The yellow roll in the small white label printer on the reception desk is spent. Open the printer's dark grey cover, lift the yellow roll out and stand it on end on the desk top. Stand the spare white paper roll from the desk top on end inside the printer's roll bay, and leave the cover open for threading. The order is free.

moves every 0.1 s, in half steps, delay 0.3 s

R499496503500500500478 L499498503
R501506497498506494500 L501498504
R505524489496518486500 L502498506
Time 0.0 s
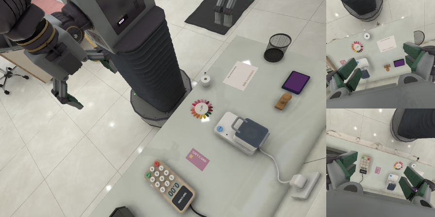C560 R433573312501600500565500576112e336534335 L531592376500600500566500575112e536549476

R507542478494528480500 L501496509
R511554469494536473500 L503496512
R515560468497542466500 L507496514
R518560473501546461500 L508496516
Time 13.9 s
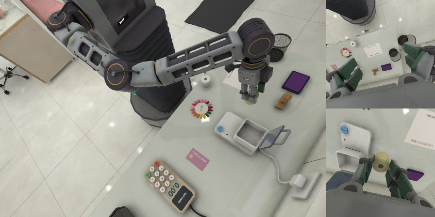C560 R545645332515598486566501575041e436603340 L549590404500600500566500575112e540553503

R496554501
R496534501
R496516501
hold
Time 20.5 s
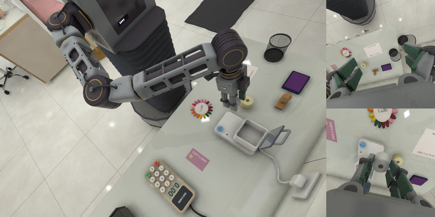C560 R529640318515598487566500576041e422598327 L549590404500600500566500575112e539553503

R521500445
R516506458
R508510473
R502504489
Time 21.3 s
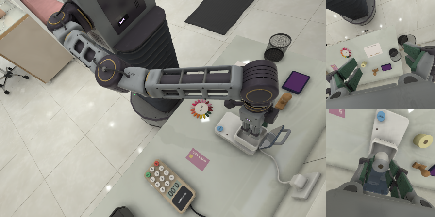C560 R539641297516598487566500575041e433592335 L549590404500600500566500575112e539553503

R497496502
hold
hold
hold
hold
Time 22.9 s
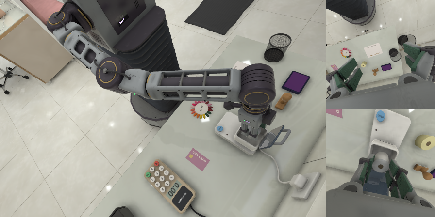C560 R539649297515598486566500575041e433596335 L549590404500600500566500575112e539553503

R496512501
hold
R496498501500498500500
hold
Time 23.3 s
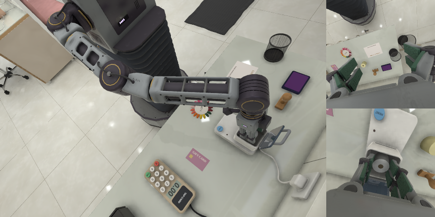C560 R539656297516598486566500575041e433599336 L548590404500600500566500575112e539553503

hold
R496498501500500500510
R496498501500500500505
hold
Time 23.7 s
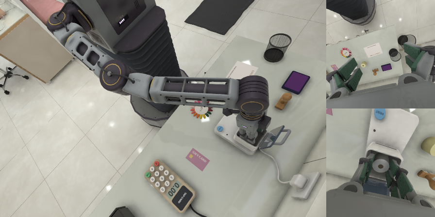C560 R539656297516598487565500576041e433599336 L549590404500600500566500575112e539553503

hold
hold
hold
R495492503
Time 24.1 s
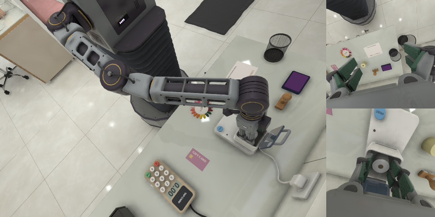C560 R539656297516598487565500576046e433599336 L549590404500600500566500575112e539553503

R497474502
R497452502
R490438507e501486497
R480432513
R469430523
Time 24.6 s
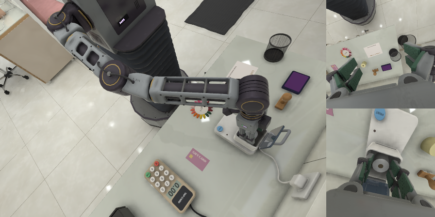C560 R539653297516598486565500576046e433596335 L549590404500600500566500575112e539553503

R460428531
R458430535
R458432535
R465444530
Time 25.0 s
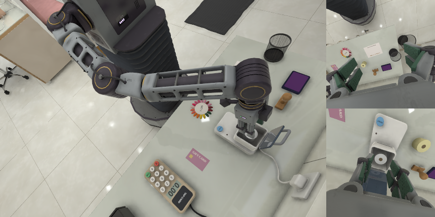C560 R534638301516598486565500576046e425595329 L549590404500600500566500575112e539553503

R474460522
R483478514
R492490506
hold
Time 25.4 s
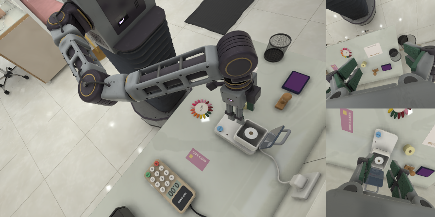C560 R527625307516598486565500576046e419592324 L548590404500600500566500575112e540553503

hold
hold
hold
R498498501
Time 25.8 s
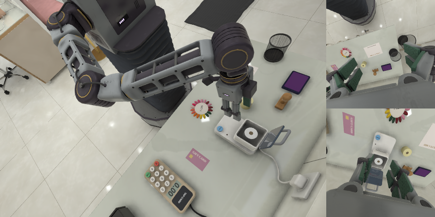C560 R525624308516598487565500576046e418592323 L549590404500600500566500575112e540553503

R500498500
hold
hold
hold
hold
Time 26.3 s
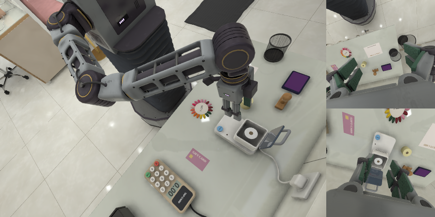C560 R526624308516598487565500576046e419592324 L548590404500600500566500575112e539553503

hold
hold
hold
hold
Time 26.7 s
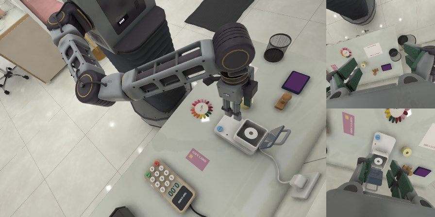C560 R526624308516598487565500576046e419592324 L548590404500600500566500575112e539553503

hold
hold
hold
hold
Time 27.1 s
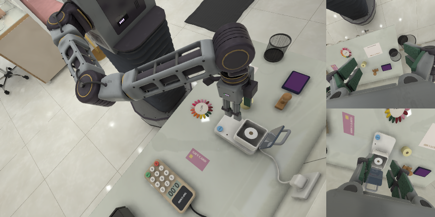C560 R526624308516598487565500576046e419592324 L548590404500600500566500575112e540553503

done
